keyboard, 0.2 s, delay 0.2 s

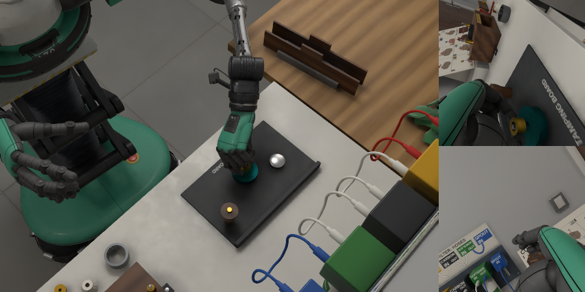R -217 716 382, 99 12 0, 4 -33 -94, 96, tips 15 -12 123, 21 106 124, 4 106 125, -13 107 122, -28 104 102. L 57 1077 542, 40 85 -34, 64 1 77, 10, tips 15 -29 124, 16 -64 125, 7 -45 63, -10 -43 56, -22 -41 51. Base. Camera 1128, 0 88 48, 100 0 0

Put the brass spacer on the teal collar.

L> a1 f2 w1 x10
